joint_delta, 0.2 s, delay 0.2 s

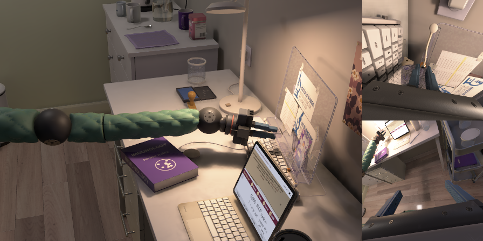R joints 3 58 45 132 -83 96 15, 507 -515 238, 61 45 -65, 39 -89 -25, 110. L joints 75 16 -33 23 81 -16 -133, 1296 392 96, 98 -13 -13, 14 1 99, 15. Torso joints 421. Camera 1032 -911 860, -2 87 -48, 100 2 0

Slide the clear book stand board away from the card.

L496508520504529481454485
